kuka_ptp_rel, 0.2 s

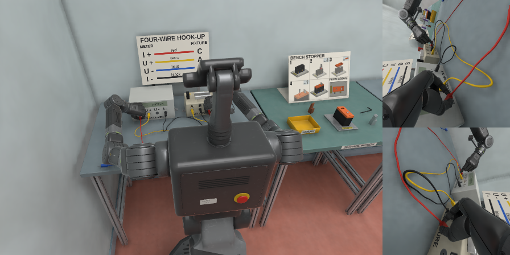R joints 53 17 -36 66 65 -67 -78, 630 -95 59, 48 0 -88, 0 100 0, 2, tips 16 34 125, 16 57 126, 7 44 65, -10 42 58, -22 41 53. L joints 47 29 -12 60 69 -78 -102, 627 310 59, 52 1 -85, -3 100 0, 3, tips 15 -33 124, 16 -57 126, 7 -45 65, -10 -43 57, -22 -41 52. Torso joints 356. Base. Camera -481 127 892, 76 -8 -65, -12 -99 -2

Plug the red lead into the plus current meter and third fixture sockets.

R: PTP_REL {A1 0.22, A2 -0.14, A3 0.03, A4 -0.57, A5 0.11, A6 0.06, A7 -0.36}
R: GRIP(0.0)
L: PTP_REL {A1 0.21, A2 -0.11, A3 -0.06, A4 -0.39, A5 -0.04, A6 0.07, A7 -0.18}
L: GRIP(0.0)
